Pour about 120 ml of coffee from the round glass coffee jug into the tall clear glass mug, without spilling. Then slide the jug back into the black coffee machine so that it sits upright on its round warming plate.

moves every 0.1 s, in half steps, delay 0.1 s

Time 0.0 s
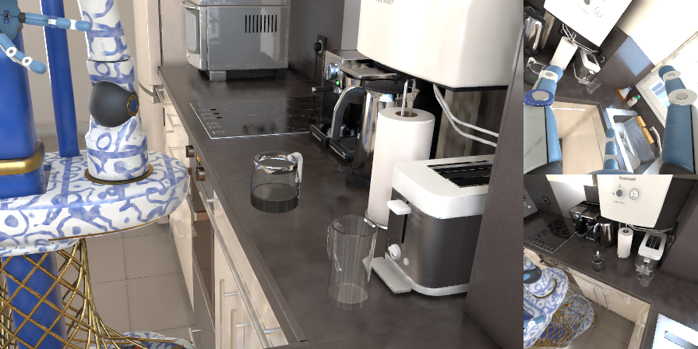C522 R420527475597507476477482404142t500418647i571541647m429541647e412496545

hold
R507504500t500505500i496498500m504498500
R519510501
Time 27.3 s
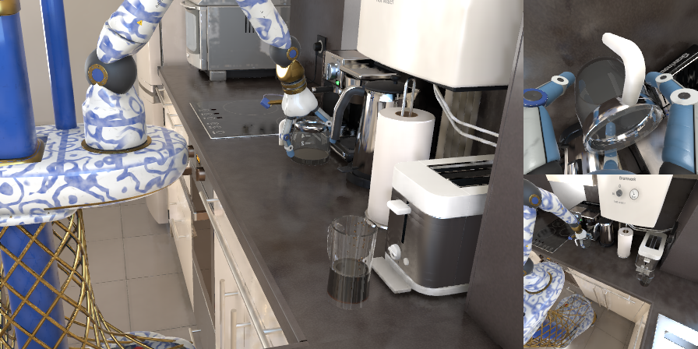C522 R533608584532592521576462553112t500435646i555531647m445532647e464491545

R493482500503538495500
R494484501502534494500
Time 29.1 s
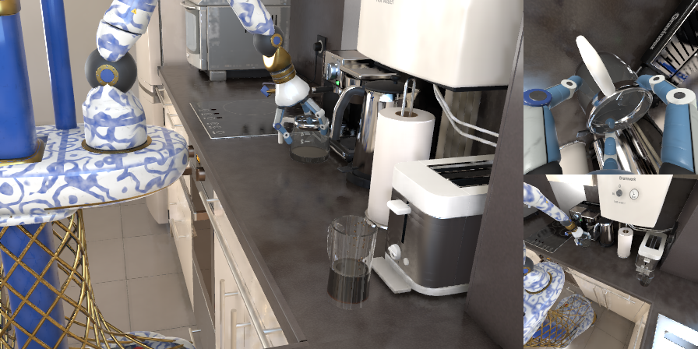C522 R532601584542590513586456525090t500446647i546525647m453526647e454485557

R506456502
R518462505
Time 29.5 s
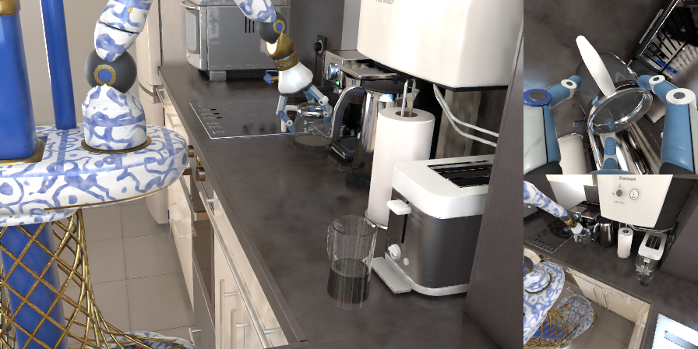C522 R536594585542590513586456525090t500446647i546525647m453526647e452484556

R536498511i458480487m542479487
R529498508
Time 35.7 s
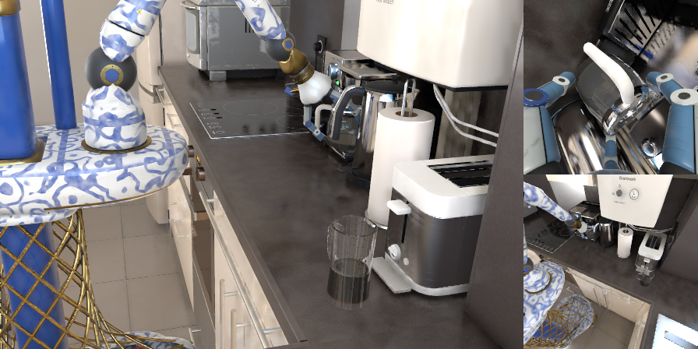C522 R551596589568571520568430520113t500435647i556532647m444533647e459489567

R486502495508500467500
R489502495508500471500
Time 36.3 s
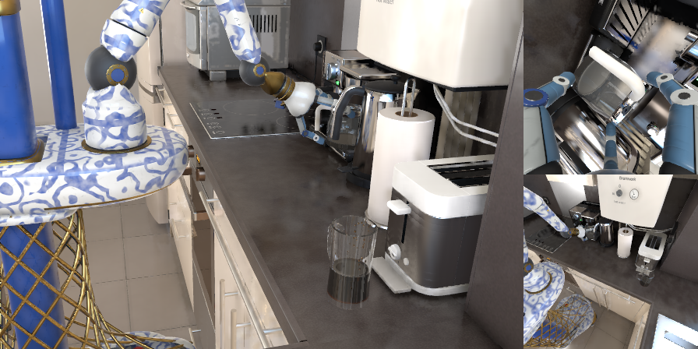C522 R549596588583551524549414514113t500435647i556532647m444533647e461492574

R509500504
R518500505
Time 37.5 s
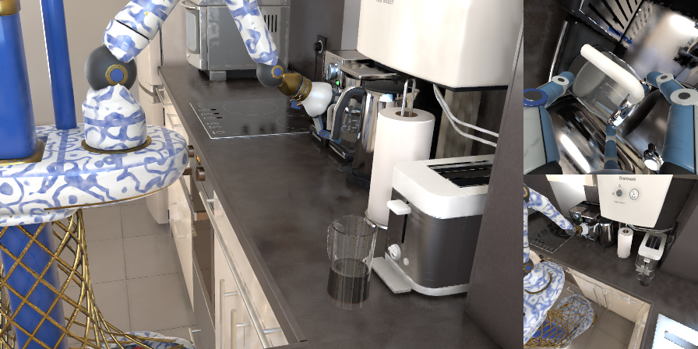C522 R560596592583550524548413514114t500435647i556532647m444533647e466496575

hold
hold
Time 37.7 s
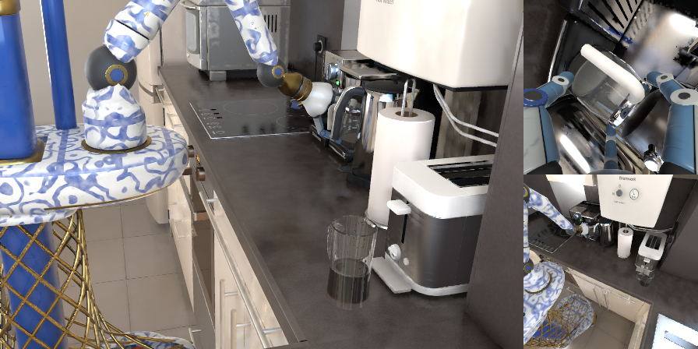C522 R560596592583550524548413514114t500435647i556532647m444533647e466496575

hold
R488494496
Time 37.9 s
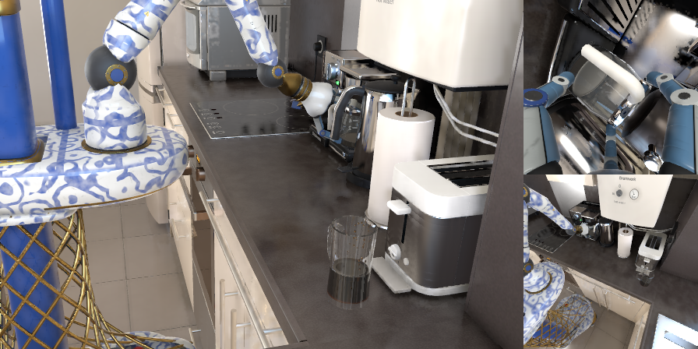C522 R560596592583550524548413514113t500435647i556532647m444533647e466496575

R476486493
R458474488
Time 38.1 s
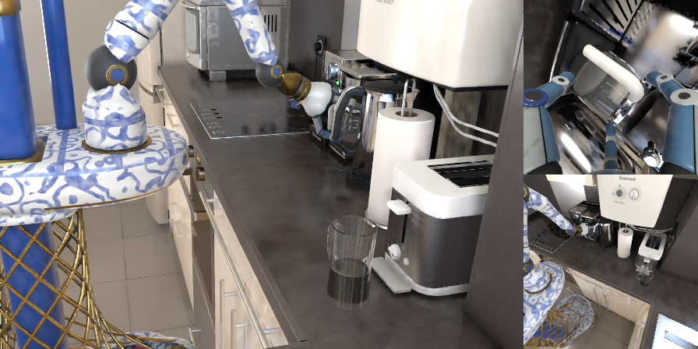C522 R558595591583550524548413514113t500435647i556532647m444533647e464494574

R443464485
R433452480499500504500
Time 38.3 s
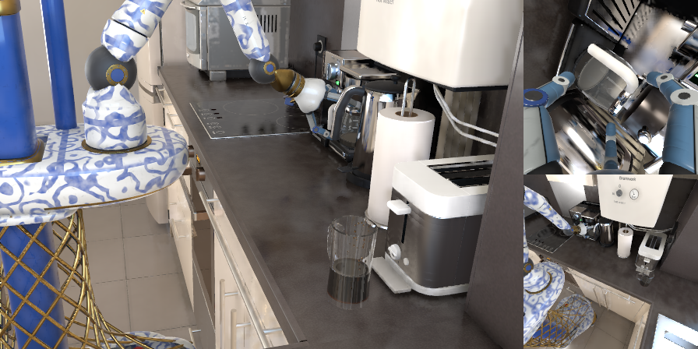C522 R552592590583550525548413514113t500435647i556532647m444533647e459490572

R430444478498500510500
R436442480495500518500
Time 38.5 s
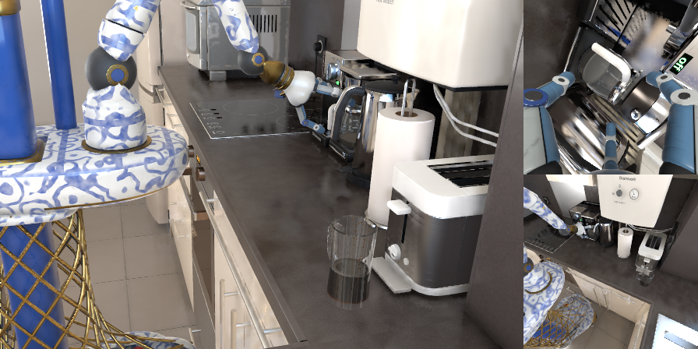C522 R545586587582553524551415514113t500435647i556532647m444533647e450485567

R447444485492500521500
R462456491495500518500
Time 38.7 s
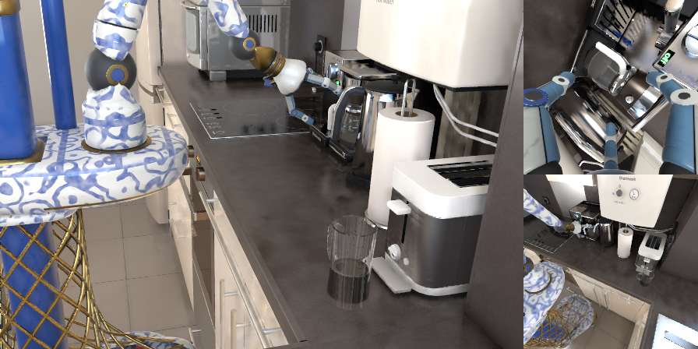C522 R539580586577559523557419517113t500435647i556532647m444533647e440480562

R476470493495500514500
R489484495
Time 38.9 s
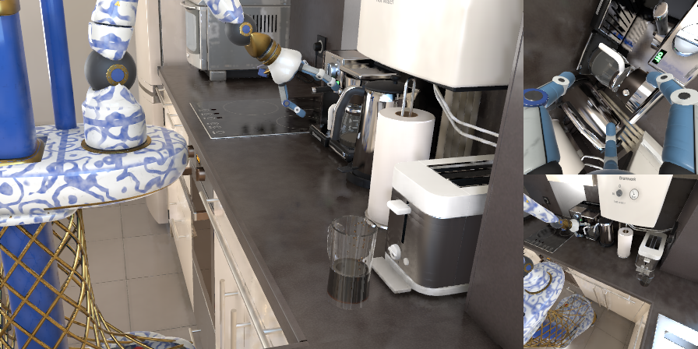C522 R536577585574563522560422518113t500435647i556532647m444533647e434479559

hold
hold
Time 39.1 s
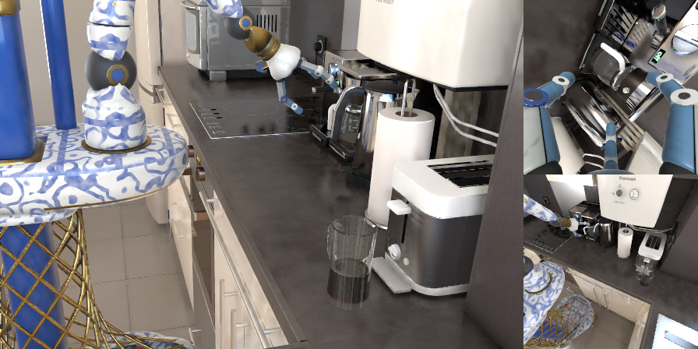C522 R535576585574564522561423518113t500435647i556532647m444533647e433479558

hold
hold
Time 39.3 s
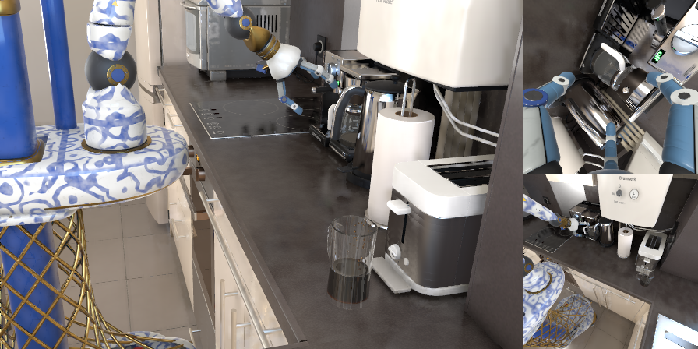C522 R535576585574564521561423518113t500435647i556532647m444533647e433479558

hold
hold
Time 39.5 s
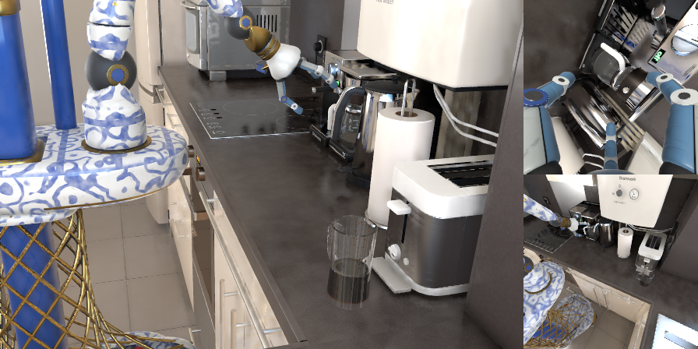C522 R535576585574564521561423518113t500435647i556532647m444533647e433479558

hold
hold
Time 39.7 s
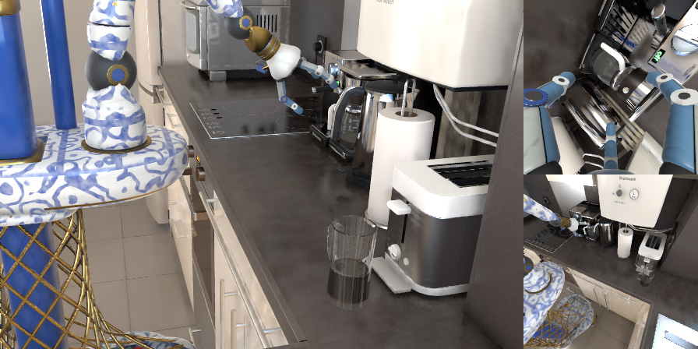C522 R535576585574564521561423518113t500435647i556532647m444533647e433479558

hold
hold
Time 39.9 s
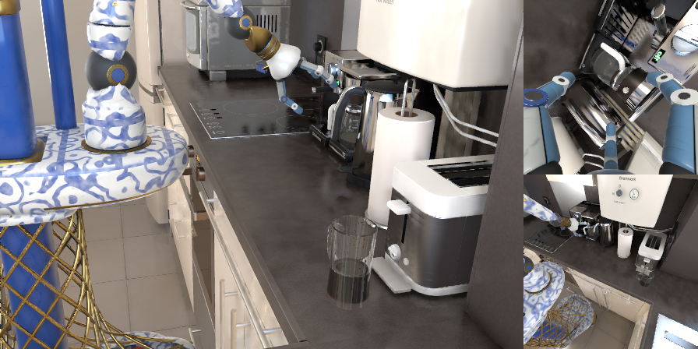C522 R535576585574564521561423518113t500435647i556532647m444533647e433479558

hold
hold
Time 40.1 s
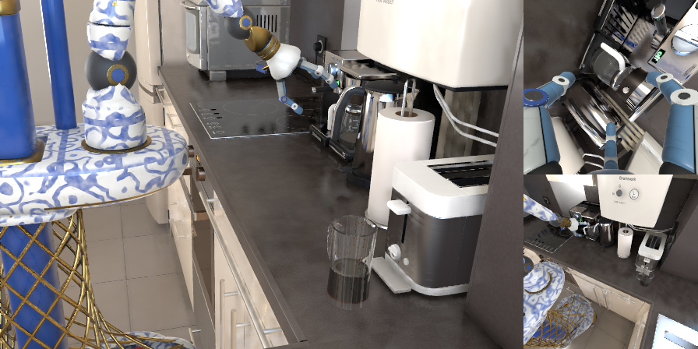C522 R535576585574564521561423518113t500435647i556532647m444533647e433479558

hold
hold
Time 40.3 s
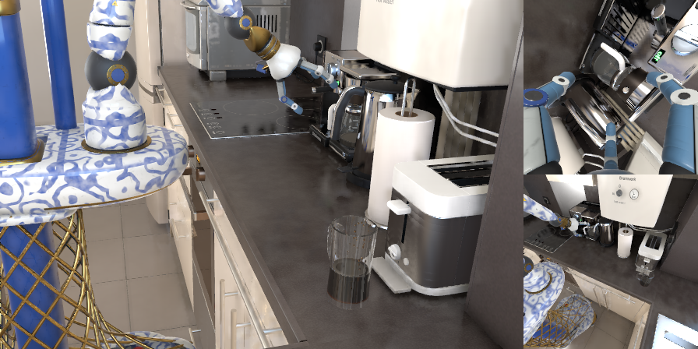C522 R535576585574564521561423518113t500435647i556532647m444533647e433479558

hold
hold
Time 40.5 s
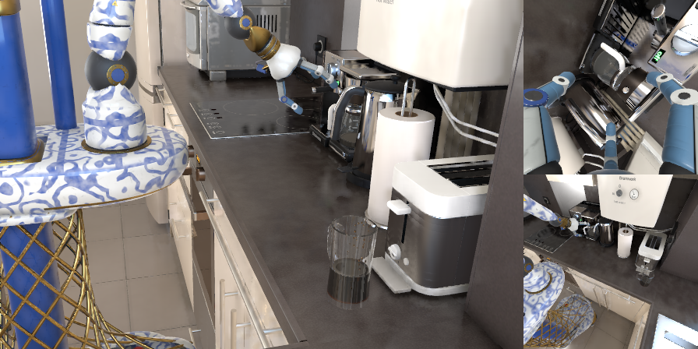C522 R535576585574564521561423518113t500435647i556532647m444533647e433479558

done
